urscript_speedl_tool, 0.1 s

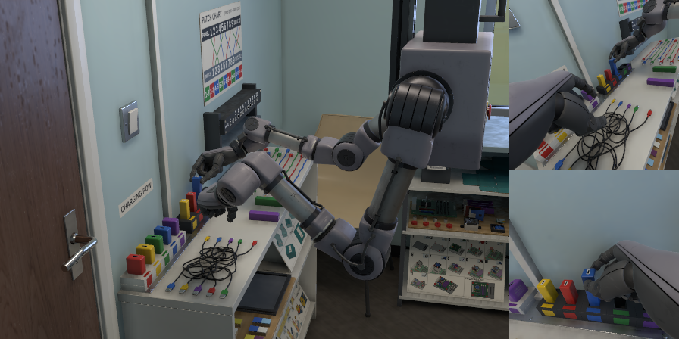R -178 674 1783, -37 69 -62, -91 -14 40, 0, tips 22 45 123, 23 77 128, 5 34 76, -11 32 67, -26 33 61. L -91 632 1418, 7 91 40, 65 26 -72, 15, tips 21 -35 124, 25 -95 126, 5 -35 76, -11 -33 67, -26 -32 61. Base. Camera 785, -1 34 94, 100 3 0

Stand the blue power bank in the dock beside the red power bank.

speedl(in_tool([-0.004, -0.001, 0.007, 0.00, 0.00, 0.00]), a=5) # right
rq_move(255) # right
set_thumb([0.000, 0.000, 0.000]) # right
set_index([0.000, 0.000, 0.000]) # right
set_middle([0.000, 0.000, 0.000]) # right
set_ring([0.000, 0.000, 0.000]) # right
set_little([0.000, 0.000, 0.000]) # right
speedl(in_tool([0.000, 0.000, 0.000, 0.00, 0.00, 0.00]), a=5) # left
rq_move(215) # left
set_thumb([0.000, 0.000, 0.000]) # left
set_index([0.000, 0.000, 0.000]) # left
set_middle([0.000, 0.000, 0.000]) # left
set_ring([0.000, 0.000, 0.000]) # left
set_little([0.000, 0.000, 0.000]) # left
set_base([0.000, 0.000, 0.00])
